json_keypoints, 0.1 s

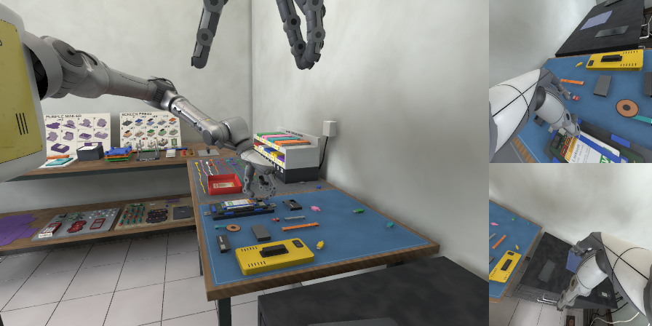R 514 -68 409, 0 0 -100, 100 0 0, 104, tips 9 -10 133, 25 112 135, 7 113 135, -11 113 131. L 561 339 63, -5 -12 -99, -86 52 -2, 20, tips 16 -25 122, 17 -76 123, 7 -47 80, -11 -44 71. Base. Camera 491 -381 364, 4 97 -25, 100 -4 -2
{"right": {"points": [514.6, -67.3, 528.8, 452.6, -67.7, 408.9, 576.3, -67.7, 408.8], "thumb": [8.8, -10.0, 133.1], "index": [24.9, 112.2, 134.9], "middle": [6.5, 112.7, 135.3], "ring": [-11.4, 113.1, 131.4]}, "left": {"points": [567.5, 354.1, 182.3, 544.3, 349.7, 62.9, 578.6, 329.0, 63.8], "thumb": [15.5, -25.2, 122.4], "index": [17.1, -76.1, 123.4], "middle": [6.8, -47.0, 80.2], "ring": [-10.7, -43.5, 71.5]}, "base": [0.0, 0.0, 0.000]}

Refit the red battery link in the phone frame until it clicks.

{"right": {"points": [514.4, -67.5, 528.8, 452.5, -67.7, 408.8, 576.2, -67.6, 408.7]}, "left": {"points": [581.2, 346.3, 182.1, 558.4, 346.0, 62.6, 589.0, 319.8, 63.6], "thumb": [15.4, -25.5, 122.4], "index": [17.0, -76.0, 123.4], "middle": [6.8, -47.0, 80.3], "ring": [-10.7, -43.1, 70.9]}, "base": [-0.2, 0.2, 0.000]}
